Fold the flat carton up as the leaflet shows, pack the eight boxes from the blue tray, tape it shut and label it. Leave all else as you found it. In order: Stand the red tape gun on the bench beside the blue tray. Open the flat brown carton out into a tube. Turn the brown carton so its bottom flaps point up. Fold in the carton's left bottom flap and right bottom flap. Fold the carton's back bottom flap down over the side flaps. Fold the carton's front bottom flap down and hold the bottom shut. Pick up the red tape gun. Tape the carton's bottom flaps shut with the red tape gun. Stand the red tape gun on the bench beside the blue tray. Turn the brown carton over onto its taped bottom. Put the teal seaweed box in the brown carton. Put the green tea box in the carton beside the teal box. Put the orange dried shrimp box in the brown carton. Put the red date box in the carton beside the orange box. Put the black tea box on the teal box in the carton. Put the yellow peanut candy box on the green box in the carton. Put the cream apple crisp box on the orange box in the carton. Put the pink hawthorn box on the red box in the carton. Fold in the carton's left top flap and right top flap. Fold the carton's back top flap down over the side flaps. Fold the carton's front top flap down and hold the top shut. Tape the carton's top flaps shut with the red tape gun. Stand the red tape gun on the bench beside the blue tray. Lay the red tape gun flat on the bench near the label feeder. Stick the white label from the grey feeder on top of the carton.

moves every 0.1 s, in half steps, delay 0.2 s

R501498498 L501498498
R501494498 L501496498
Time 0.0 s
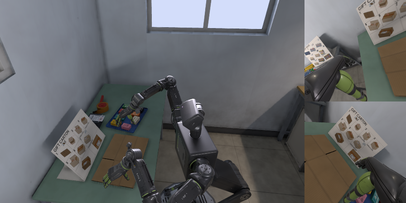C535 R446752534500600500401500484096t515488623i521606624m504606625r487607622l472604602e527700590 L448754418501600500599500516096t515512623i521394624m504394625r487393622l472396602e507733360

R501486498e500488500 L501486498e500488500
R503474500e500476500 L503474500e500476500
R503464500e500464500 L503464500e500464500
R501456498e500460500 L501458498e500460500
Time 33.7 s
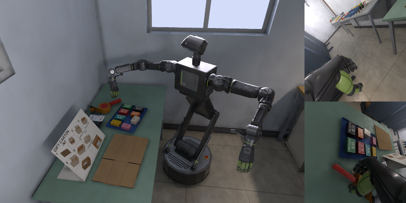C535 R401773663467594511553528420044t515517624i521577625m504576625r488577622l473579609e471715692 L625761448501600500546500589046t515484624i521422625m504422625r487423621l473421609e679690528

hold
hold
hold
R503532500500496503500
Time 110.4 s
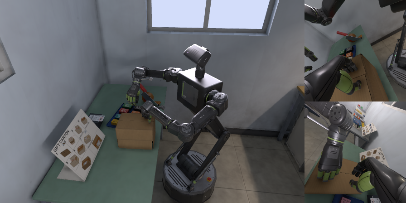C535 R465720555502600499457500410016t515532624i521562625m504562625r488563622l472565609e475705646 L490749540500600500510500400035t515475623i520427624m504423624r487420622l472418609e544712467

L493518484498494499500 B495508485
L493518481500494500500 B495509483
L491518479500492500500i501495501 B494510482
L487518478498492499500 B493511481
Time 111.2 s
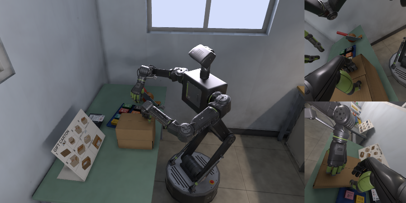C535 R473720562502600499449500414016t515532624i521562625m504562625r488563622l472565609e493705652 L490749540500600500510500400038t515477623i521426625m504422625r487420622l472418609e543712466

L485518474498490499500 B492513477
L485518474498492499500 B492513477
L485518474498492499500 B492512477
R501500498 L487518476498490499500 B492512477
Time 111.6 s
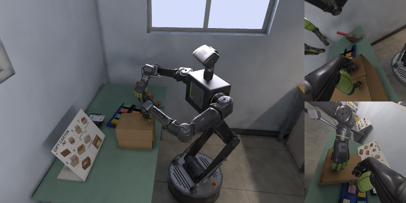C535 R478720567502600499443500418016t515532624i521562625m504562625r488563622l472565609e505705656 L490749540500600500510500400039t514478623i521425625m504422625r487420622l472418609e542712465

L488518477500490500500 B493512478
L488518480500492500500e508504491 B493512479
L487518478498492499500e505500494 B493511481
L490518478498492499500 B494510482
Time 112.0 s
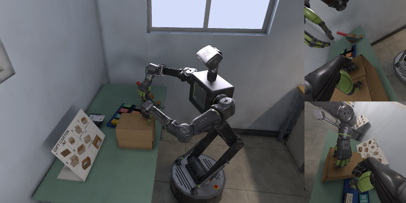C535 R484720572501600498437500422016t515532624i521562625m504562625r488563622l472565609e516705658 L490749540500600500510500400040t514479623i521425625m504422625r487420622l472418609e542711464

L491518479498494499500 B494509484
R501498498 L491518482498494499500 B495508485
L495518485 B496506488
L496518486500496500500 B497505490
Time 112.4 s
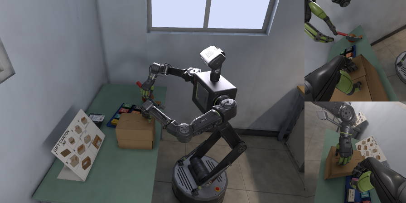C535 R489720575501600498433500426016t515532624i521562625m504562625r488563622l472565609e525705659 L490749540501600500510500400040t514479623i521425625m504421625r487420622l472418609e541710464

L498518487 B497504492
L499518489498498499500 B498503494
B499502497
hold
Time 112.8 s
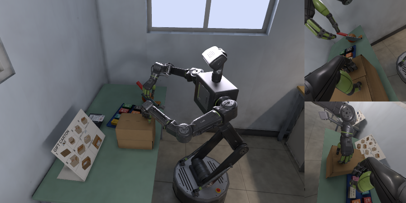C535 R492720576501600498431500428016t515532624i521562625m504562625r488563622l472565609e530705660 L490749541500600500509500400041t514479623i521425625m504421625r487420622l472418609e540710464

L502518494500500500500
hold
hold
L501506498500498500500
L501512498
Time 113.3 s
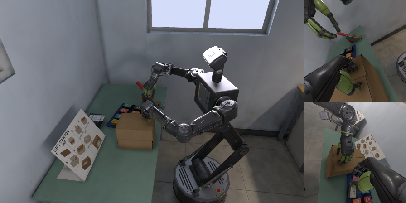C535 R492720576501600498431500428016t515532624i521562625m504562625r488563622l472565609e530705660 L490749541500600500509500400041t514479623i521425625m504421625r487420622l472418609e541710463

L503514497
hold
hold
hold
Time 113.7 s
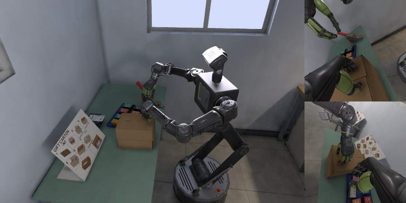C535 R492720576501600498431500428016t515532624i521562625m504562625r488563622l472565609e530705660 L490749541500600500510500401043t514481624i521425625m504421625r487420622l472418609e540710463

hold
R497498500497502497500
R493498502492506494500
R489498504489508491500e506514502
R488498505486512488500e506526500
R482500509483514486500e509526502
